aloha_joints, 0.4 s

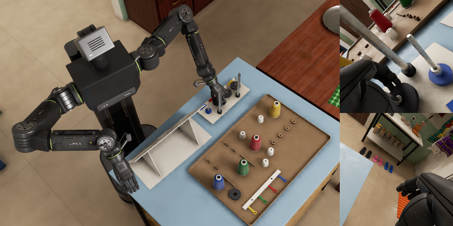R joints 130 38 -115 109 84 -67 72, 534 -118 396, 0 0 -100, 100 0 0, 81, tips 13 -10 103, 18 89 104, 3 90 105, -11 90 102, -24 88 86. L joints 90 124 -139 119 17 -18 58, 222 488 40, 0 0 -100, -97 -23 0, 50, tips 13 -7 105, 20 -70 105, 5 -68 105, -9 -36 47, -18 -35 43. Torso joints 742. Base. Camera 1179 -143 1763, -51 18 -84, 49 86 -11
[1.568, 2.169, -2.429, 2.084, 0.299, -0.311, 1.010, 0.61, 0.013, -0.007, 0.105, 0.020, -0.070, 0.105, 0.005, -0.068, 0.105, -0.009, -0.036, 0.047, -0.018, -0.035, 0.043, 2.265, 0.655, -2.008, 1.895, 1.473, -1.174, 1.252, 1.00, 0.013, -0.010, 0.103, 0.018, 0.089, 0.104, 0.003, 0.090, 0.105, -0.011, 0.090, 0.102, -0.024, 0.088, 0.086, 0.742, 0.000, 0.000, 0.000]

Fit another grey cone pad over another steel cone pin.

[1.569, 2.169, -2.430, 2.084, 0.298, -0.311, 1.010, 0.74, 0.013, -0.001, 0.105, 0.020, -0.078, 0.105, 0.005, -0.076, 0.105, -0.009, -0.035, 0.048, -0.018, -0.035, 0.044, 2.265, 0.655, -2.008, 1.895, 1.473, -1.174, 1.252, 1.00, 0.013, -0.010, 0.103, 0.018, 0.089, 0.104, 0.003, 0.090, 0.105, -0.011, 0.090, 0.102, -0.024, 0.088, 0.086, 0.742, 0.000, 0.000, 0.000]
